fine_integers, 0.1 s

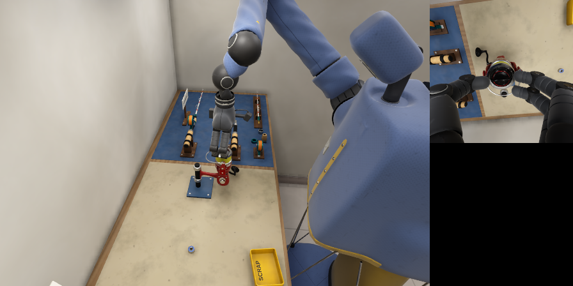R 494 30 207, 0 0 -100, -2 100 0, 40, tips 0 -32 159, 15 30 160, -15 30 160. Camera 327 718 781, 22 -76 -61, -96 -28 0
49425,3034,20656,308,-31368,-4,3976,0,-3196,15876,1517,3031,16007,-1517,3029,16007

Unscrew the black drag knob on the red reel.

49407,2994,19858,308,-31385,-26,3996,0,-3205,15874,1517,2987,15992,-1517,2985,15992
